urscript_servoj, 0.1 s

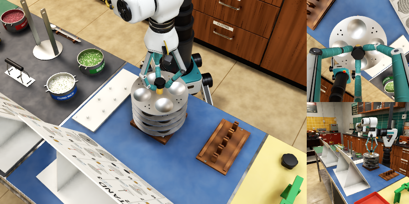R joints 112 46 -95 68 -82 101 -32, 642 -300 188, 0 0 -100, -59 -81 0, 28, tips 0 -20 198, 19 9 199, -17 11 199. Torso joints 284. Base. Camera 1222 -485 879, -59 17 -79, 28 96 0
servoj([1.9618, 0.8006, -1.6635, 1.1783, -1.4338, 1.7608, -0.5573])
rq_move(214)
set_thumb([0.000, -0.020, 0.198])
set_index([0.019, 0.009, 0.199])
set_middle([-0.017, 0.011, 0.199])
set_torso([0.284])
set_base([0.000, 0.000, 0.0000])

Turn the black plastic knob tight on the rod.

servoj([1.9659, 0.8016, -1.6699, 1.1775, -1.4286, 1.7611, 0.0427])
rq_move(235)
set_thumb([0.000, -0.008, 0.194])
set_index([0.001, 0.001, 0.193])
set_middle([0.000, -0.001, 0.193])
set_base([0.000, 0.000, -0.0001])
